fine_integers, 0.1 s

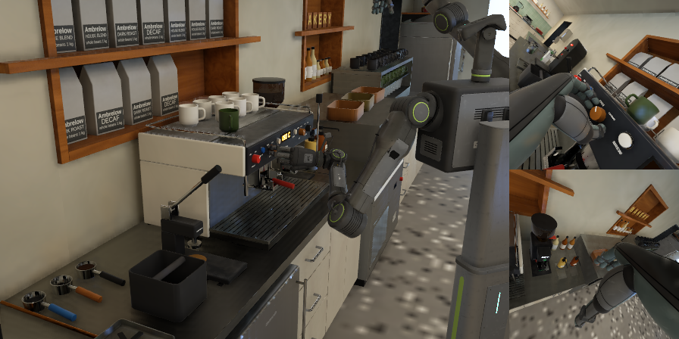R 700 8 882, 0 0 -100, 100 0 0, 114, tips 18 -13 147, 25 124 148, 5 125 149, -15 125 145, -33 123 122. L 409 636 358, 76 66 -2, 64 -74 -21, 45, tips 18 -24 148, 28 -88 149, 8 -87 149, -12 -48 79, -26 -46 71. Camera -1355 1319 892, 90 -31 -31, -32 -95 0
70020,848,88239,-22203,-22221,58,11420,1775,-1270,14697,2509,12410,14842,470,12466,14913,-1493,12511,14472,-3344,12297,12238,40878,63609,35765,-18213,-4727,-16572,4541,1782,-2435,14763,2826,-8769,14944,775,-8743,14906,-1184,-4777,7851,-2553,-4633,7105

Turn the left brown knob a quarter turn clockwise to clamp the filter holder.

69954,804,88267,-22204,-22218,57,11420,1773,-1264,14699,2510,12406,14843,469,12463,14914,-1494,12507,14473,-3344,12294,12240,40818,63566,35783,-18227,-4732,-16549,4566,1789,-2409,14764,2824,-8776,14942,773,-8749,14902,-1192,-4775,7865,-2488,-4668,7096
